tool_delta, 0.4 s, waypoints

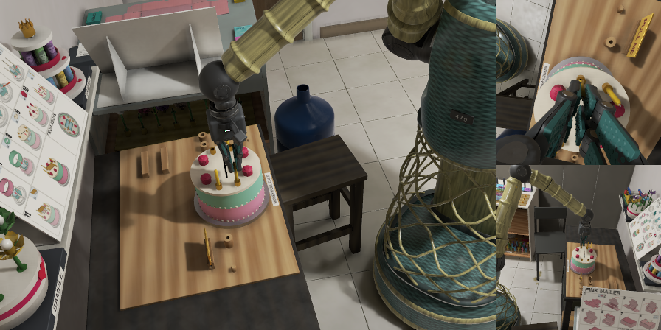R -136 906 961, 0 100 0, -99 0 -17, 6. Camera 1104, -8 69 72, 99 11 0

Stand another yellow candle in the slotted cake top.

R500499510500500500494
